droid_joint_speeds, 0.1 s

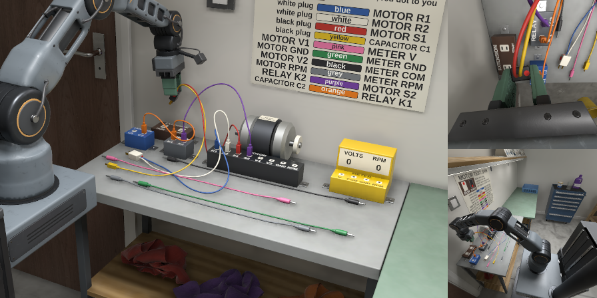R joints 3 45 71 -7 63 81, 625 -51 977, 1 -11 -99, -99 -15 1, 25. Torso joints 517. Base. Camera -733 -807 1492, 84 36 -41, 41 -91 3

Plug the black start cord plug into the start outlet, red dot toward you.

[-0.56, 0.88, -0.92, -1.17, 0.49, 1.33, 1.00, 0.000, 0.000, 0.000, 0.00]
